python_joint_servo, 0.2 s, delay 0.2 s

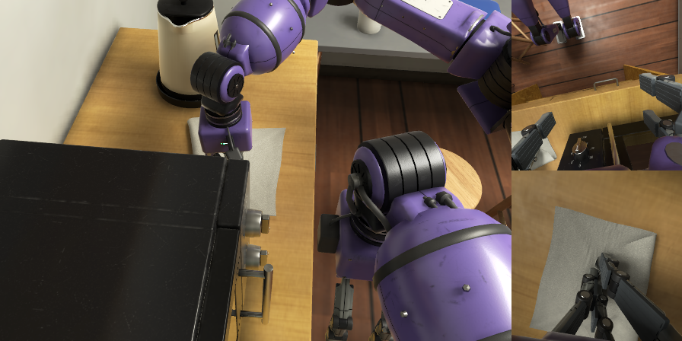R joints 129 62 -91 95 106 -84 143, 608 -90 21, -9 -1 -100, 99 10 -9, 0. L joints 129 98 -63 134 120 -99 69, 406 210 167, 0 0 -100, 0 100 0, 128. Torso joints 314. Camera 515 506 756, 5 -64 -77, -100 -10 1
right.servo_j([2.245, 1.077, -1.580, 1.659, 1.843, -1.460, 2.503])
right.gripper.move(0.000)
left.servo_j([2.243, 1.710, -1.104, 2.336, 2.090, -1.721, 1.207])
left.gripper.move(0.128)
torso.move(0.314)

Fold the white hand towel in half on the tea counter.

right.servo_j([2.306, 1.093, -1.573, 1.699, 1.907, -1.477, 2.656])
right.gripper.move(0.004)
left.servo_j([2.244, 1.709, -1.104, 2.335, 2.091, -1.722, 1.207])
